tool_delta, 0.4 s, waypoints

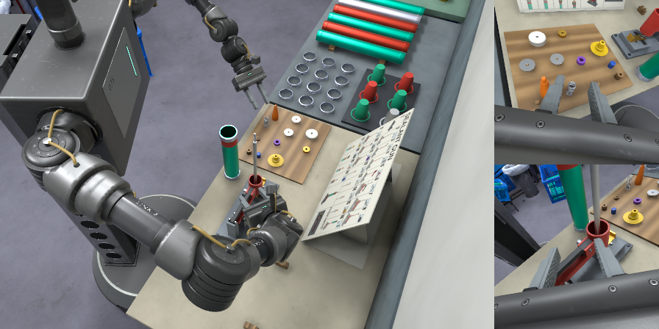R -10 978 582, -38 47 80, 90 0 43, 51. L 25 1012 985, 44 57 -69, -84 0 -54, 36. Base. Camera 1109, -2 82 58, 100 2 0

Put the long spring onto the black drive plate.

R446378432467514518535 L500499504500500501500 B500500500
